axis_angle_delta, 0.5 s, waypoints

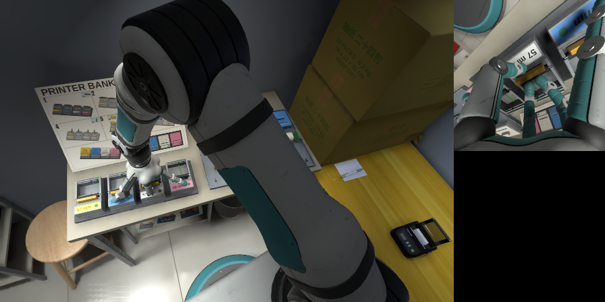R 541 159 68, -1 -2 -100, 98 -22 -1, 22, tips 0 -21 146, 108 -35 133, 10 14 146, -11 16 147, -107 -35 134. Base. Camera 148 174 815, 44 -34 -83, -49 -87 10

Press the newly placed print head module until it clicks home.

position: -1.4 0.2 1.3; rotation: 0.64 -0.77 0.01 1.4; gripper: 2.0; thumb: 0.0 0.2 0.1; index: 0.4 -0.1 -0.4; middle: 0.1 0.1 0.1; ring: 0.1 0.0 0.0; little: -0.6 -0.1 -0.5
base: 0.0 0.0 0.0
